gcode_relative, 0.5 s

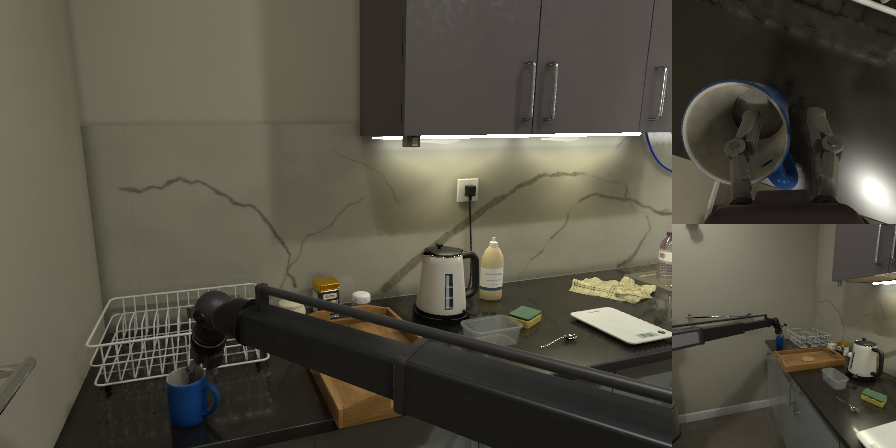R 964 671 83, 42 17 -89, 37 -93 -1, 38. Camera 55 645 582, 94 -29 -20, -29 -96 -1

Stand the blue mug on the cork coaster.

G91 G1 X0.0 Y0.0 Z0.0 A0.0 B0.0 C0.0 S0.0
